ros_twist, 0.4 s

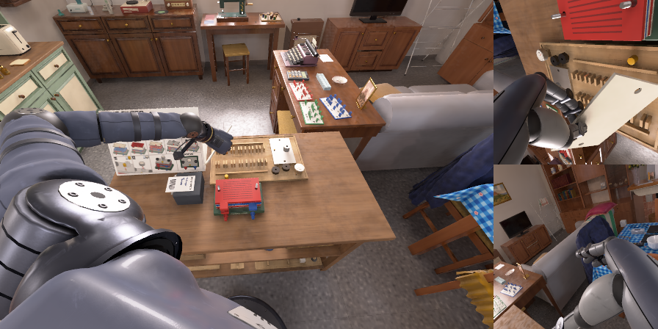R 408 -452 565, 61 63 -48, 78 -59 22, 96, tips 15 -12 123, 21 106 124, 4 106 125, -13 107 122, -28 104 102. L 516 449 224, 60 51 -62, -20 84 50, 0, tips 15 -40 124, 24 -54 125, 7 -54 125, -10 -42 56, -22 -42 51. Base. Head 35 51. Camera 113 43 783, 52 36 -78, 57 -82 0

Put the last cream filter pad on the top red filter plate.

right_twist: {linear: {x: 0.000, y: 0.000, z: 0.000}, angular: {x: 0.00, y: 0.00, z: 0.00}}
right_gripper: {position: 0.096}
right_thumb: {thumb_x: 0.000, thumb_y: 0.000, thumb_z: 0.000}
right_index: {index_x: 0.000, index_y: 0.000, index_z: 0.000}
right_middle: {middle_x: 0.000, middle_y: 0.000, middle_z: 0.000}
right_ring: {ring_x: 0.000, ring_y: 0.000, ring_z: 0.000}
right_little: {little_x: 0.000, little_y: 0.000, little_z: 0.000}
left_twist: {linear: {x: -0.067, y: -0.106, z: -0.026}, angular: {x: 0.57, y: -0.07, z: -0.46}}
left_gripper: {position: 0.000}
left_thumb: {thumb_x: 0.000, thumb_y: 0.000, thumb_z: 0.000}
left_index: {index_x: 0.000, index_y: 0.000, index_z: 0.000}
left_middle: {middle_x: 0.000, middle_y: 0.000, middle_z: 0.000}
left_ring: {ring_x: 0.000, ring_y: 0.000, ring_z: 0.000}
left_little: {little_x: 0.000, little_y: 0.000, little_z: 0.000}
cmd_vel: {linear: {x: 0.000, y: 0.000}, angular: {z: 0.000}}
head: {pan: 0.00, tilt: 0.00}
